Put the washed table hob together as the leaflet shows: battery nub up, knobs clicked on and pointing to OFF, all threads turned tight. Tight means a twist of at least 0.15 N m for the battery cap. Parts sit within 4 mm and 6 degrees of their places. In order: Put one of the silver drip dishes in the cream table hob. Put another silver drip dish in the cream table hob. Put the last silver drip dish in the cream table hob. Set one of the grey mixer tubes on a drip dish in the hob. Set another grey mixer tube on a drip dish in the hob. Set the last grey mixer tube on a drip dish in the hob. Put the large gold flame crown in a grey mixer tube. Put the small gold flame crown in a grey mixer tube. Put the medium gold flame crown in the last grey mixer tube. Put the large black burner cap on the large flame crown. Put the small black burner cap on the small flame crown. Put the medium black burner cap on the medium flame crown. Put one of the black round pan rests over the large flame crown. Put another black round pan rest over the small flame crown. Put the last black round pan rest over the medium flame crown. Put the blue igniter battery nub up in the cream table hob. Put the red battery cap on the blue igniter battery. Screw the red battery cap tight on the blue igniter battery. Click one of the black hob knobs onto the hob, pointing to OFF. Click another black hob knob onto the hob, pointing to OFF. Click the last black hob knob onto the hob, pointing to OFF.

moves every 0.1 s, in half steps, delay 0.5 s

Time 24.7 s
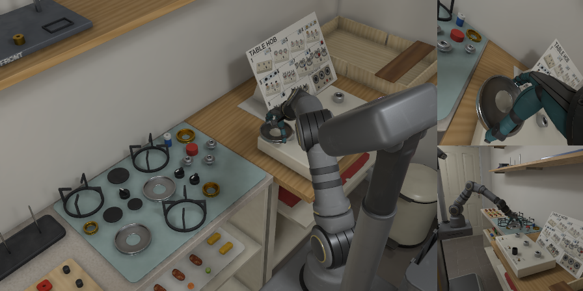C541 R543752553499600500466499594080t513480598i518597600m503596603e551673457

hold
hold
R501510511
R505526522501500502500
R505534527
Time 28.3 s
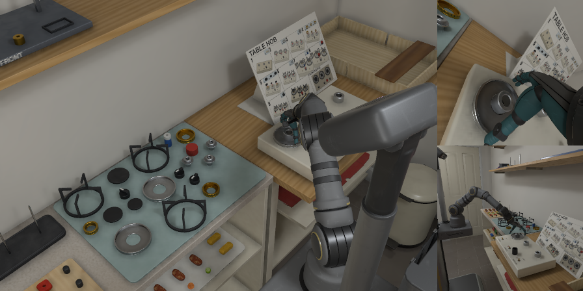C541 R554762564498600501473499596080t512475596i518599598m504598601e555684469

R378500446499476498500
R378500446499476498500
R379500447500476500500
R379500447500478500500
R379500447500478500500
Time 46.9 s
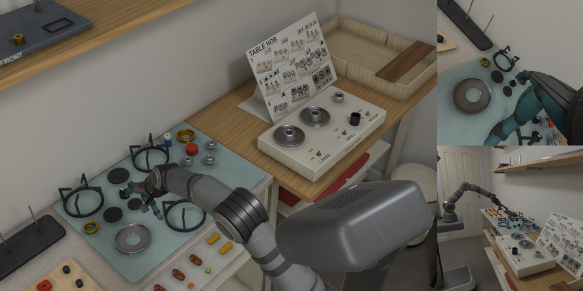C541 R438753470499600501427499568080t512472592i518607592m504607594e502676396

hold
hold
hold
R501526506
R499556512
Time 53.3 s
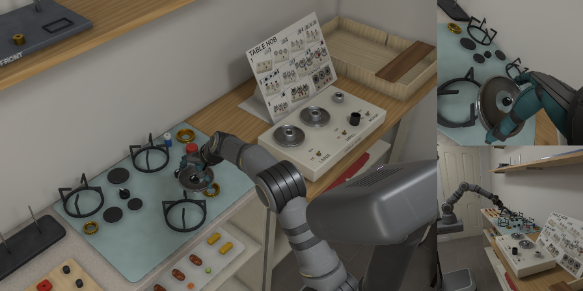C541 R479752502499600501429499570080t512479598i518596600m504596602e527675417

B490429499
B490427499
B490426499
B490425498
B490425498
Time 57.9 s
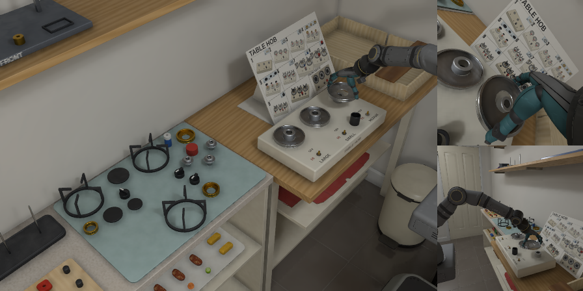C541 R606753608499600501430499572080t512479598i518596600m504596602e657679525

R499514512
R498514510
R498510510
R498510510
R500508509
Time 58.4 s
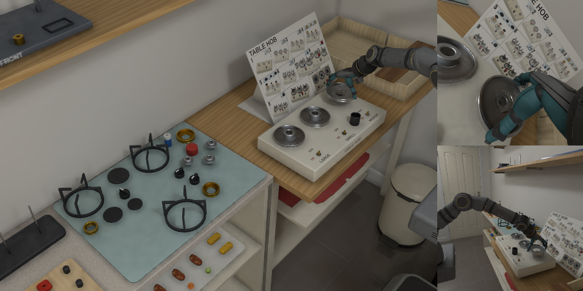C541 R607758615499600500430499572080t512479598i518596600m504596602e656684530

R500506504
R501506502
R500514500
R500522500
R499530498
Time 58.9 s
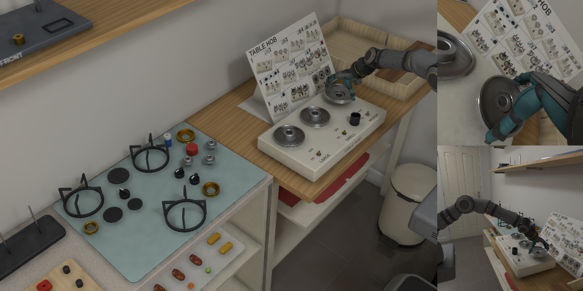C541 R606761617499600500430499572080t512479598i518596600m504596602e655687532

R500528500501502502500
R502520499
R500514500
R500508500
hold
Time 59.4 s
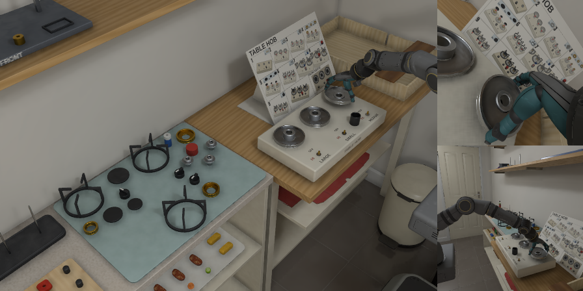C541 R606764617499600500430499572080t512479598i518596600m504595603e655688533

hold
Rt500504502i500493503m500494501
Rt499501501i500498501m500498501
R501500502t500499500i500501500m500501500
Rt499499499i500501499m500502499
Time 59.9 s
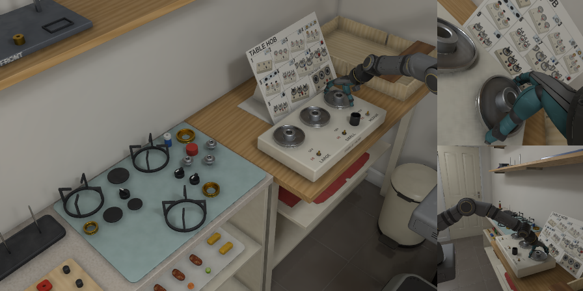C541 R606768617498600500431499572080t513478598i518596600m504596603e655690534

Ri500502498m500502498
Rt501498498i500502498m500502498
Rt499496496i500506496m500507495
R500498500t498494494i500508495m500510493
Rt500496496i500507495m500508494
Rt501499499
Rm500501499
hold
R500494500
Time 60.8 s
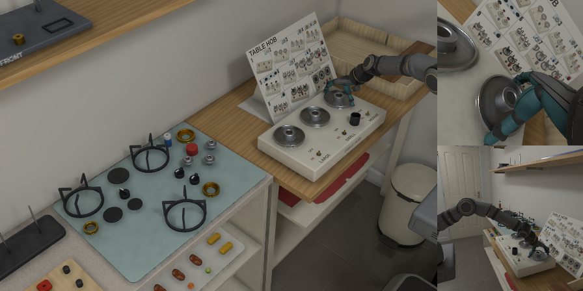C541 R606768617498600500431499572080t512474594i518601597m504602598e655690534

R500472500
R496446497
R477426482499498498500
R461424468
R465446471
R481474485500500500500
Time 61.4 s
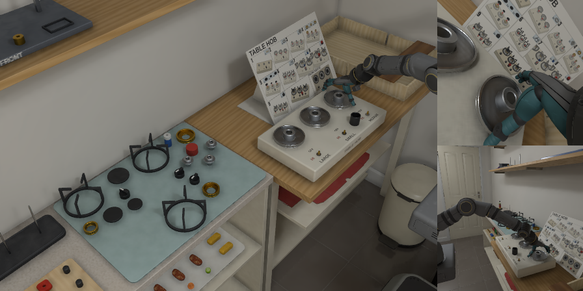C541 R606767617498600500431498572080t513471592i518607593m504608594e656689534

hold
hold
hold
R465500471500498500500t500503502i500497502m500496502
R430500442t500508505i500492506m500491506
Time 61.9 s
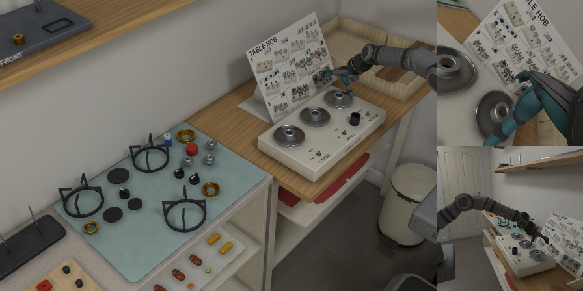C541 R601754613499600500430499572080t513472592i518607593m504608594e654684529

R404500421502496499500t500512507i500488508m500488508
R404500421t500510506i500488508m500488508
R417498434t500506504i500488507m500488506
R435500448500498500500t500503502i500489505m500488503
R462498470t500504502i500487503m500488501
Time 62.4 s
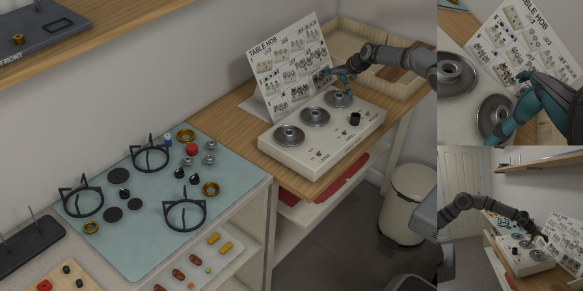C541 R599753612498600500430499572080t513472592i518606593m504607594e653684528

R484498486t500506503i500490501m500489500
R496498497t500507503i500490500m500489500
Rt500510503i500496500m500494501
Rt500510501i500495500m500496500
Rt500509500m500498500
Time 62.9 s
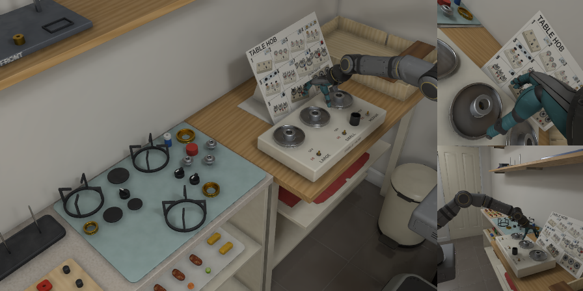C541 R580753596499600501429499570080t513485601i518589604m504588605e645683519

Rt500506500i500499500m500499500
Rt500504501i500496500m500497500 B501501500
Rt500504500i500499500m500499500 B504506500
Rt500504500i500498500 B509515500
Rt500499499i500501500 B514525501
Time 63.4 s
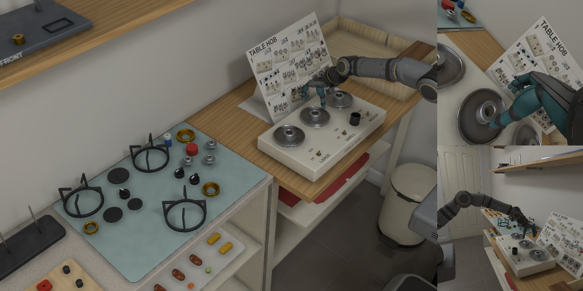C541 R578753594499600501429499570064t513498605i518575605m504574605e644684518

R495502498502500499500t500499500 B519534501
Rt500501500 B523541501
B527547501
B530553502
B533557502
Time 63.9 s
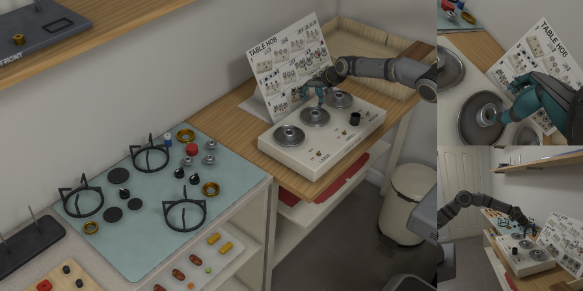C541 R575753594499600501429498570055t513504605i518572605m504572605e641684517

B534559502
B534560502
R503498501 B534559502
B533557501
B530553501
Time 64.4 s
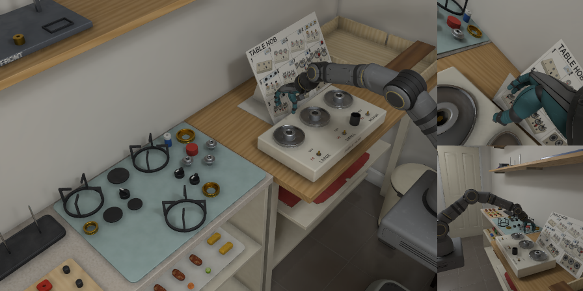C541 R546753585499600501428498570055t513505605i518573605m504573605e608684507

B527548502
B524542502
B520534501
B515526500
B509517500
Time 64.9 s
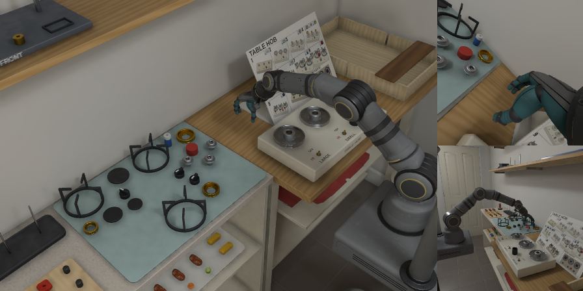C541 R513753575499600502428498569055t513505605i518573605m504573605e580683499

hold
hold
hold
hold
hold
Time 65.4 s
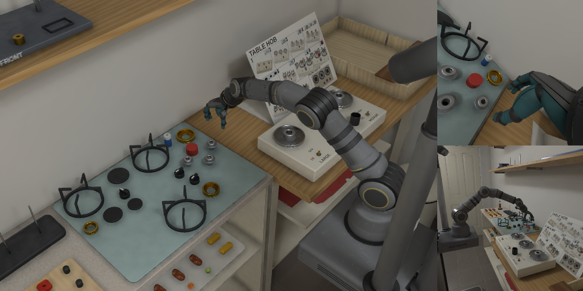C541 R490754568499600502428498569055t513505605i518573605m504573605e557683492

hold
hold
R496532497
R491568496
R489596497
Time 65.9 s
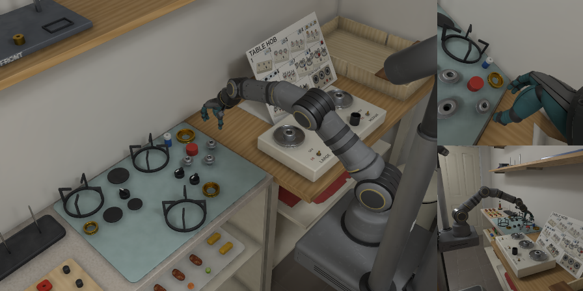C541 R488753567499600502428498569055t513505605i518573605m504573605e556683491

R492602497
R497586499
R500564500
R500536500
hold
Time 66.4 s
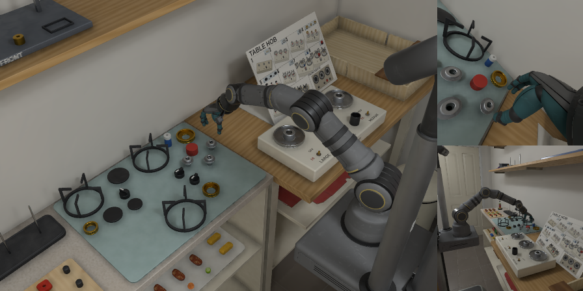C541 R487763566499600501428498569055t513505605i518573605m504573605e554687493

hold
hold
Rt500503500i500497500m500497500
Rt500505500i500495500m500495500
Ri500495500
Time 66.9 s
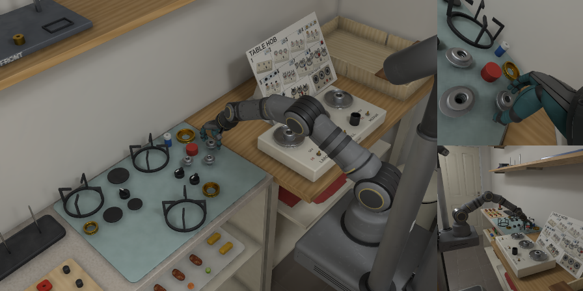C541 R486776566499600502427498569055t513505605i518573605m504573605e552692496

Rt500504500i500495500m500495500
Rt500504500i500495500m500495500
Rt500504500i500495500m500495500
Rt500504500i500495500m500495500
Rt500504500i500495500m500495500
Rt500504500i500495500m500495500
Rt500499500i500500499m500498500
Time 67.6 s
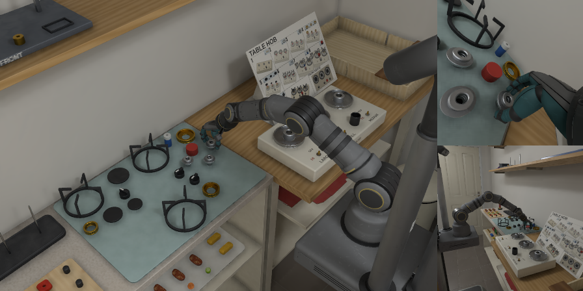C541 R486776566499600502427498569043t513510605i518567605m504567605e552693496

R503500501t500506499i500496499
Rt500513498i500492499m500497499
R503498501t501518496i499489498m500495498
R501486502t501516497
R501470502t501517497i499488497m500493498
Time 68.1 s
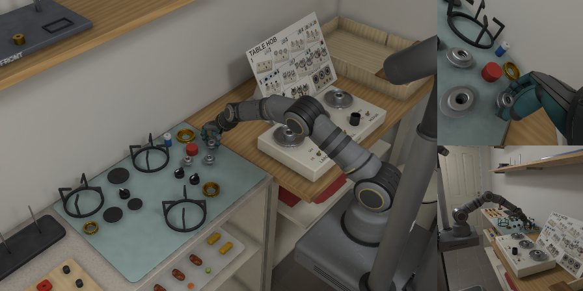C541 R486776566499600502427498569034t513513605i518561606m504560605e552693496

R500444500
R502422499
R509398500
R524388499
R558404500500502500500
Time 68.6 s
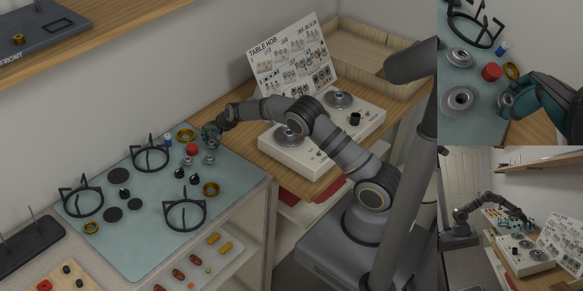C541 R486776566499600502427498569031t513516604i518560605m504560605e552692496

R594432499
R622464501
R632484500
R636496498
R636500498499502498500
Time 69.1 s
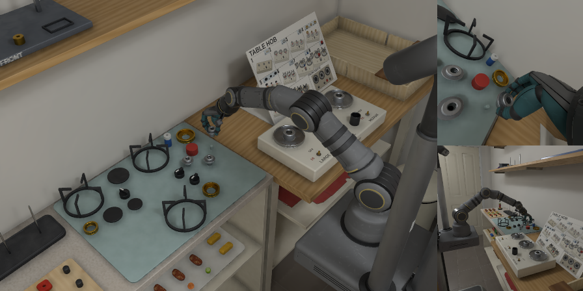C541 R488758566499600502428498569031t513516605i518559605m503560605e555684492

R637500500
R637500500
R634500499
R630500499
R609500498
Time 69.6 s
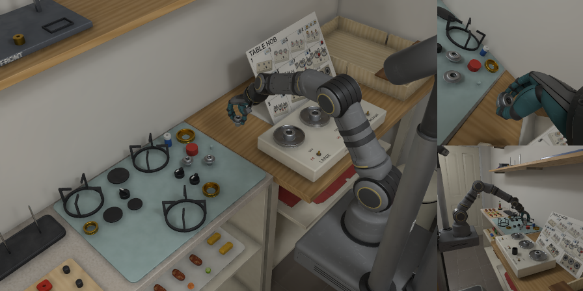C541 R516749566498600502428497570031t513516605i518559605m503560605e575668488

R585500499500502500500
R549500500
hold
R505500502499500498500
hold
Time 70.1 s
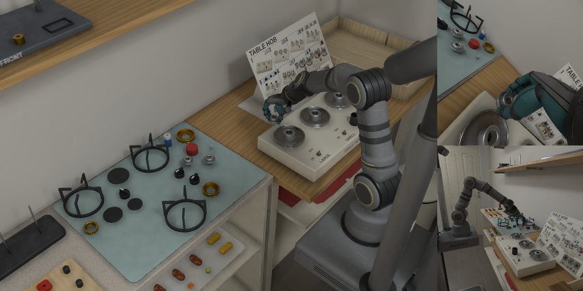C541 R545749565499600502429498570031t513516605i518559605m503560605e588663484

hold
R498504501486500498500
R497510499473500496500e475514526
R499516498462500492500
R499518498461500493500t500517496
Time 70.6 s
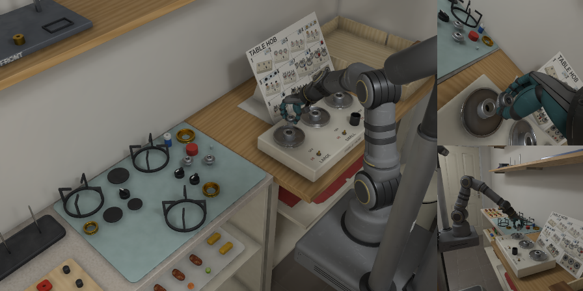C541 R554749565499600502429498571031t513516605i518559605m503560605e591662483

R501522502470500493500
R500524504480500497500
R498518505
R499508503
hold
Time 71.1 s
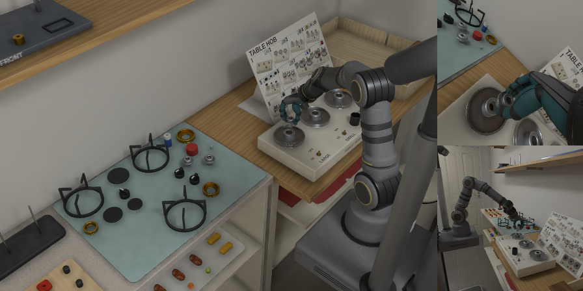C541 R554751564502599486429511570031t513516605i518559605m503560605e586665488

hold
hold
hold
hold
R498500501
